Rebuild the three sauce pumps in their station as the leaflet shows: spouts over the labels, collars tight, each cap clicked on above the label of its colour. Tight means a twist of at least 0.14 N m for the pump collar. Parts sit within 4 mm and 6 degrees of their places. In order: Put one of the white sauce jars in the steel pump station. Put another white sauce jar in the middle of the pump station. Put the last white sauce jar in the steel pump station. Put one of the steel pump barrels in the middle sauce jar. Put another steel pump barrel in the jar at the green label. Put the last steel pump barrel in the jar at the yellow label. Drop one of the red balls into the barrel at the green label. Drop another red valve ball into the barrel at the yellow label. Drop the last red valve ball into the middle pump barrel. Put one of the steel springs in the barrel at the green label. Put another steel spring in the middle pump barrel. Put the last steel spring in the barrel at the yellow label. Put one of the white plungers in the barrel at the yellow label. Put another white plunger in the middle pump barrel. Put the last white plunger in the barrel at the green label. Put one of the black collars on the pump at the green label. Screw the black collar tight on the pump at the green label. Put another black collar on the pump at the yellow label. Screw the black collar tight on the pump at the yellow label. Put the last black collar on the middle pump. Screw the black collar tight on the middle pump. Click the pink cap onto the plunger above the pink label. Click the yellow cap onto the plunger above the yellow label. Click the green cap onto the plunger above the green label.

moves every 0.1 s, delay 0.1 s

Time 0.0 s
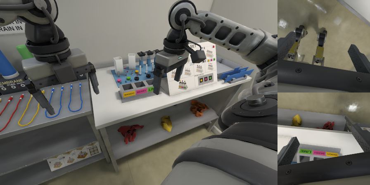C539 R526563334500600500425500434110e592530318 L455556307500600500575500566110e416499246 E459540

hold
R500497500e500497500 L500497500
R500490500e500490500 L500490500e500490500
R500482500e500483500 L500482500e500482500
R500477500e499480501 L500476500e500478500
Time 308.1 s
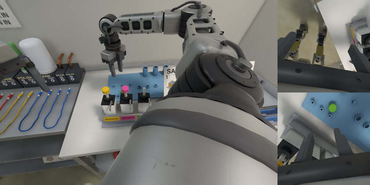C545 R472589368500600499554501584042e542525350 L431552289500600500549500587110e415496218 E439546

R503553519e487505503
R502554512
R501553506
R500544503
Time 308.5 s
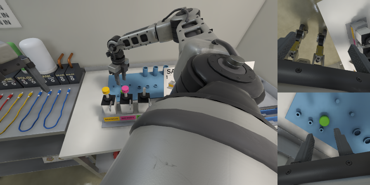C545 R474611376500600499554500584042e537528351 L431552289500600500549500587110e415496218 E439546

R500533501
R499518500
hold
hold
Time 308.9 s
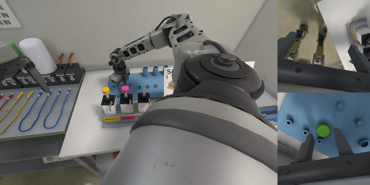C545 R474623376500600500554500584042e532532352 L431552289500600500549500587110e415496218 E439546

R500500500
R500502500
R500510499
R499517499500499500500
R500518499
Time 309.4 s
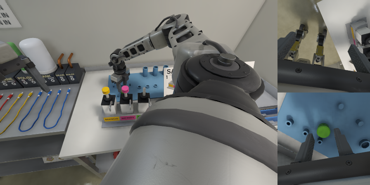C545 R474624376500600500554500584042e531533352 L431552289500600500549500587110e415496218 E439546

R500514500
R500507500
R500502500
hold
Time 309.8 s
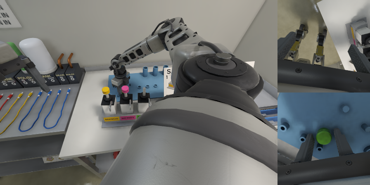C545 R474630376500600500553500585042e528535352 L431552289500600500549500587110e415496218 E439546

hold
R500500500500500500460
R500500500500500500460
R500500500500500500471
hold
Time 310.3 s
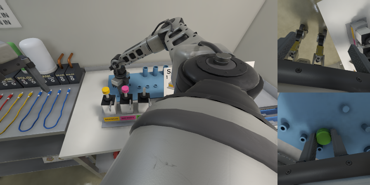C545 R474630376500600500553500585029e529535352 L431552289500600500549500587110e415496218 E439546

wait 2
R500493500
R500484499
R503470495
R508460490
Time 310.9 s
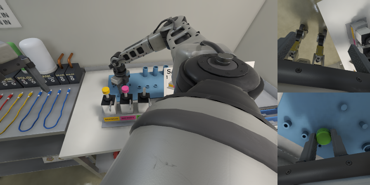C545 R474626376500600500553500585029e530534352 L431552289500600500549500587110e415496218 E439546

R513456484
R517458478
R520462474
R522464471
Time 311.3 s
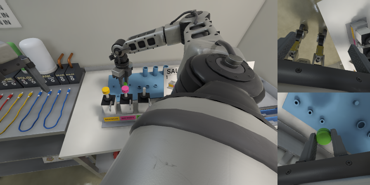C545 R479609370499600500553500585029e544529350 L431552289500600500549500587110e415496218 E439546

R524466469
R524467468
R524467468
R524467469e527512482
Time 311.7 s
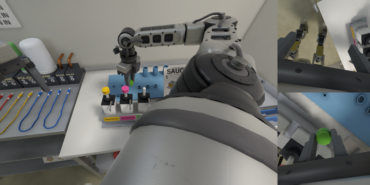C545 R489594357499600501553500585029e559531344 L431552289500600500549500587110e415496218 E439546

R525467468e524513483
R524468468e520513484
R524473469e517510485
R522479471
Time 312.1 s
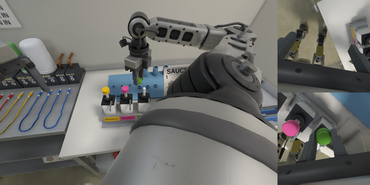C545 R500579342499600501553500585029e570536336 L431552289500600500549500587110e415496218 E439546

R514488482
R505496493
hold
hold
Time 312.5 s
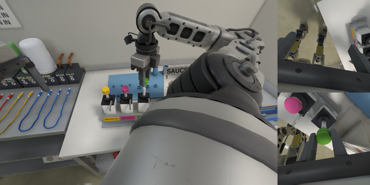C545 R505574336500600500553500585029e575538332 L431552289500600500549500587110e415496218 E439546

R500510500500501500500
R500520501
R500520501
R500514500
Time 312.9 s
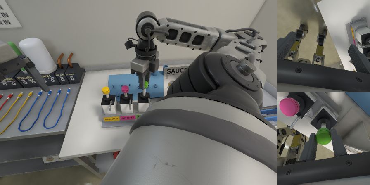C545 R505580336500600500554500584029e575538331 L431552289500600500549500587110e415496218 E439546

R500511500
R500510500
R500509500
R500509500
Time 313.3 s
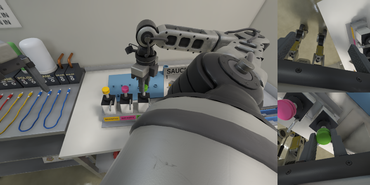C545 R505583336500600500554500584029e576538331 L431552289500600500549500587110e415496218 E439546

R501510500
R501508500
R501502500e498503500
R500498500e498503501
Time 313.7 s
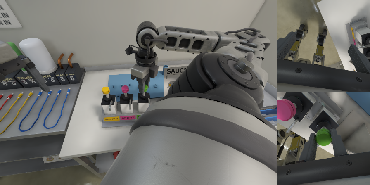C545 R505584336500600501554500584029e577537331 L431552289500600500549500587110e415496219 E439546

R500498500e498501501
R500498500
hold
hold
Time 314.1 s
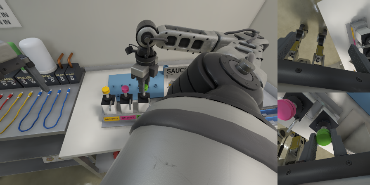C545 R505584336500600500554500584029e576538331 L431552289500600500549500587110e415496218 E439546

R500499500500500500513
hold
R500500500
hold
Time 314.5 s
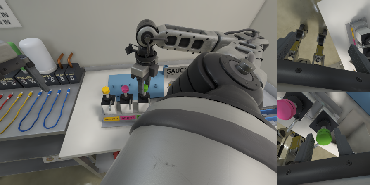C545 R505583336500600500554500584042e576538331 L431552289500600500549500587110e415496218 E439546

hold
hold
R500487500
R500474500
R500464500
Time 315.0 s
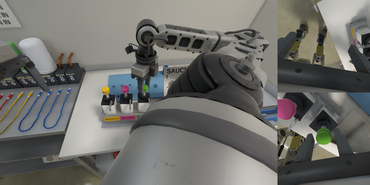C545 R505582336500600500554500584042e576538331 L431552289500600500549500587110e415496218 E439546

R500461500
R500462500e491488509
R500469500e491487508
R500482500
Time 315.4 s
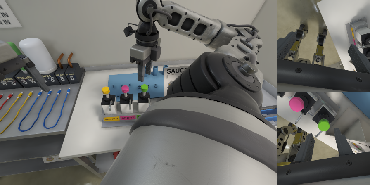C546 R505566336500600500554500584042e573535334 L431552289500600500549500587110e415496218 E439546

R500494500
hold
hold
hold
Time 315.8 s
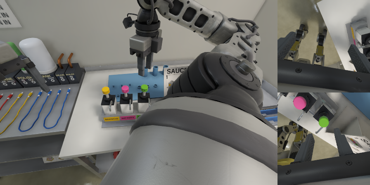C545 R505561336500600500554500584042e572534335 L431552289500600500549500587110e415496218 E439546

hold
hold
hold
hold
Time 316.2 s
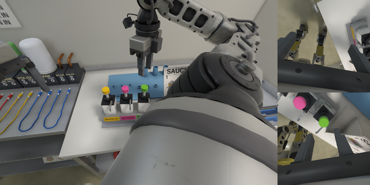C545 R505561336500600500554500584042e572534335 L431552289500600500549500587110e415496218 E439546

hold
hold
hold
hold
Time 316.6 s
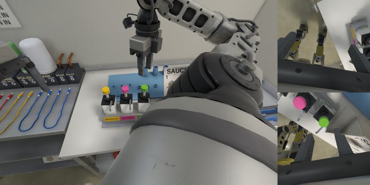C545 R505561336500600500554500584042e572534335 L431552289500600500549500587110e415496218 E439546

done
